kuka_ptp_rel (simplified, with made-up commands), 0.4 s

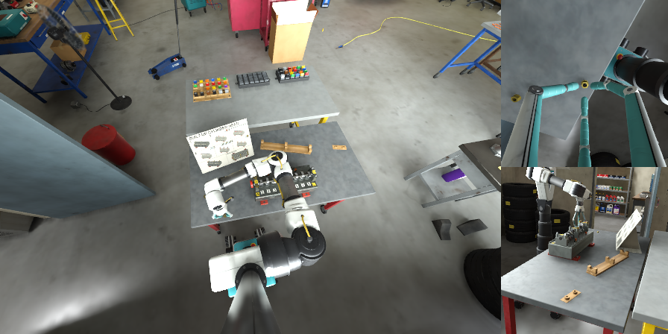R joints 76 10 -102 107 -108 81 107, 300 96 58, 0 0 -100, -99 12 0, 29, tips 0 -20 200, 18 10 199, -18 11 200. Torso joints 432. Base. Camera 45 -17 1137, 45 -10 -89, -23 -97 0

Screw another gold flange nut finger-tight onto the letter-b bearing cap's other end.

PTP_REL {A1 -0.15, A2 -0.11, A3 -0.07, A4 -0.16, A5 -0.14, A6 -0.06, A7 0.00}
GRIP(28.2)
